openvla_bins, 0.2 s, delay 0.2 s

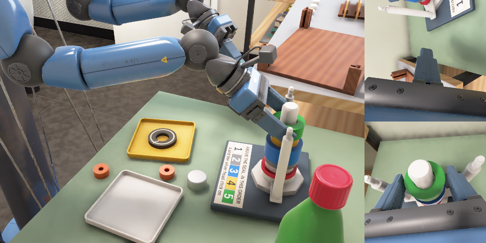R 204 3 693, 78 60 18, -25 56 -79, 74. L 141 -138 877, 55 82 -19, -36 43 82, 0. Base. Camera 1418, -1 -81 -58

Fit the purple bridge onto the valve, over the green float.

99 135 122 140 132 144 174 128 128 128 128 128 128 0 128 128 128
